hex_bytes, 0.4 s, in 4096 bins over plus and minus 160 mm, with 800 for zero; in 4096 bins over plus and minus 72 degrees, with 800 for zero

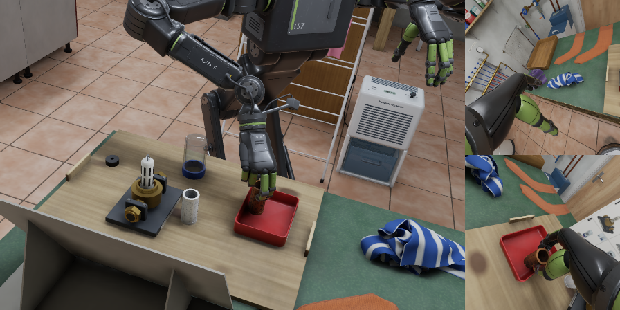R 150 696 867, 3 100 1, 27 0 -96, 31, tips 15 24 124, 23 70 125, 6 69 125, -11 43 56, -22 42 51. L 455 414 990, 0 100 0, -43 0 90, 96, tips 15 12 123, 21 -106 124, 4 -106 125, -13 -107 122, -28 -104 102. Base. Camera 777, 7 57 82, 99 -12 0

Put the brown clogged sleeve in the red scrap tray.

8017FE77C7FF80480D7777FD75080980889C80780189C8078037E88377FE7F881D800800800800800800000800800800800800800800800800800800800800800800800800800
